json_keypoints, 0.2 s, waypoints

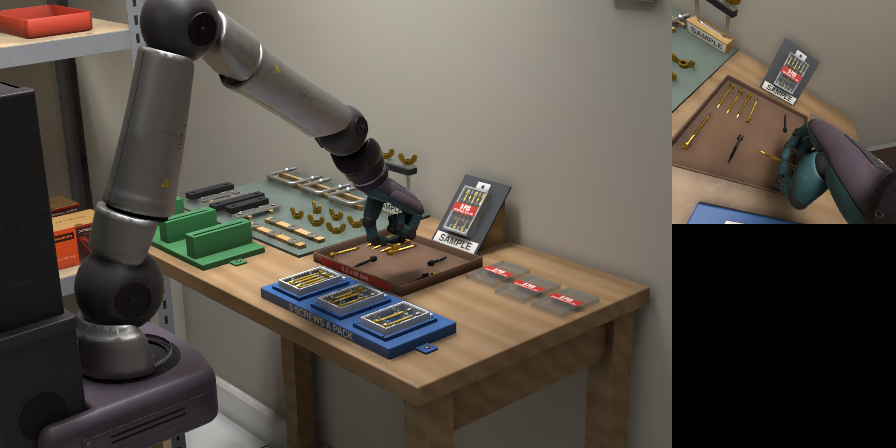R 555 23 54, -9 7 -99, 97 -20 -11, 0, tips 18 38 106, 20 53 108, 6 44 65, -10 43 57, -22 41 52. Base. Camera -537 -1192 653, 60 74 -32, 77 -64 -4
{"arm": {"points": [566.3, 14.6, 172.7, 545.3, 25.2, 54.6, 564.8, 21.3, 52.5], "thumb": [17.5, 37.6, 105.7], "index": [19.5, 52.7, 107.5], "middle": [6.2, 44.4, 64.8], "ring": [-10.0, 42.5, 57.3], "little": [-21.7, 41.3, 51.8]}, "base": [0.0, 0.0, 0.000]}

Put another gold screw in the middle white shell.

{"arm": {"points": [541.5, 0.7, 173.1, 519.7, 4.9, 54.7, 539.4, 7.6, 52.9], "thumb": [17.7, 41.1, 104.0], "index": [20.0, 49.7, 105.6], "middle": [6.2, 43.9, 65.1], "ring": [-10.1, 42.8, 57.1], "little": [-21.3, 40.9, 52.5]}, "base": [-0.2, 0.3, 0.000]}
